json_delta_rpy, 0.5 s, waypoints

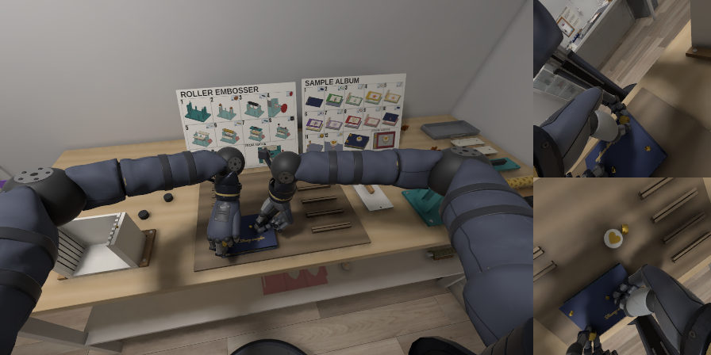R 447 -49 48, -22 68 -70, 21 -67 -72, 0, tips 16 40 124, 24 50 125, 5 46 123, -9 41 61, -21 40 55. L 415 52 49, -1 -2 -100, 95 -32 0, 12, tips 15 -34 125, 23 -60 125, 7 -62 126, -10 -42 56, -22 -42 51. Base. Head -10 46. Camera 130 -14 574, 69 -12 -72, -17 -98 0

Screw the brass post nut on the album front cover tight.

{"right": {"position": {"x": -0.8, "y": 0.3, "z": -2.4}, "rotation": {"roll": 0.2, "pitch": 0.1, "yaw": 0.0}, "thumb": {"thumb_x": 0.1, "thumb_y": 3.7, "thumb_z": -0.4}, "index": {"index_x": -1.1, "index_y": -1.8, "index_z": -0.4}, "middle": {"middle_x": 0.4, "middle_y": 3.9, "middle_z": 1.8}, "ring": {"ring_x": -0.1, "ring_y": 0.2, "ring_z": 0.0}, "little": {"little_x": 0.3, "little_y": 0.0, "little_z": -0.1}}, "left": {"position": {"x": 0.4, "y": 0.2, "z": 0.7}, "rotation": {"roll": 1.0, "pitch": -0.5, "yaw": 0.2}, "grip": 0.23, "thumb": {"thumb_x": -0.6, "thumb_y": 6.0, "thumb_z": 0.4}, "index": {"index_x": 0.2, "index_y": -5.5, "index_z": 0.3}, "middle": {"middle_x": 0.0, "middle_y": -5.4, "middle_z": 0.3}, "ring": {"ring_x": 0.0, "ring_y": 1.0, "ring_z": 0.0}, "little": {"little_x": 0.4, "little_y": 0.0, "little_z": -0.1}}}
